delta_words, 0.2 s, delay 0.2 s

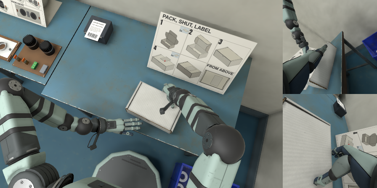R 122 898 264, 11 98 -15, -35 18 92, 81, tips 13 -9 103, 18 87 105, 3 89 105, -11 90 102. L -83 922 121, 35 94 4, -93 35 -11, 25, tips 46 -87 63, 23 -121 81, 4 -129 85, -15 -122 82. Base. Camera 1777, -1 95 30, 100 1 0

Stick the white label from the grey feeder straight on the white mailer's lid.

R right 2 down 5 near 1 tipaway 1t499503500i500502499m500500500r500500500 L right 0 open 18t519538523i499515514m501516513r502535519 B500500500
